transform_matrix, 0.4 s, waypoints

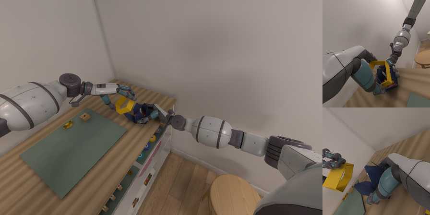R 755 -148 859, 31 93 -19, 94 -32 -6, 102, tips 21 -5 153, 30 122 155, 6 113 155. L 762 -67 974, -5 -47 -88, 11 87 -47, 97, tips 22 -2 153, 34 -121 156, 9 -117 155. Base. Head -24 44. Camera 182 -33 1465, 66 -29 -69, -41 -91 0
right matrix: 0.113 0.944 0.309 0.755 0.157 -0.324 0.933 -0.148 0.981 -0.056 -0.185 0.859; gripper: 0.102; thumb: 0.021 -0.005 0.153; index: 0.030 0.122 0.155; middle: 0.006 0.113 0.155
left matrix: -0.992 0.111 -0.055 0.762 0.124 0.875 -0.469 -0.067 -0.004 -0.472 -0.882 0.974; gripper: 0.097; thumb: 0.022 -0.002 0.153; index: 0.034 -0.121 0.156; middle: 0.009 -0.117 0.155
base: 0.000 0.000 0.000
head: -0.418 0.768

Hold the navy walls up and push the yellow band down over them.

right matrix: 0.114 0.944 0.309 0.755 0.157 -0.324 0.933 -0.149 0.981 -0.057 -0.186 0.859; gripper: 0.100; thumb: 0.021 -0.003 0.154; index: 0.030 0.121 0.155; middle: 0.006 0.110 0.155
left matrix: -0.985 0.161 -0.068 0.765 0.174 0.871 -0.459 -0.071 -0.015 -0.464 -0.886 0.943; gripper: 0.082; thumb: 0.022 -0.012 0.154; index: 0.034 -0.120 0.157; middle: 0.008 -0.108 0.154
head: -0.417 0.767
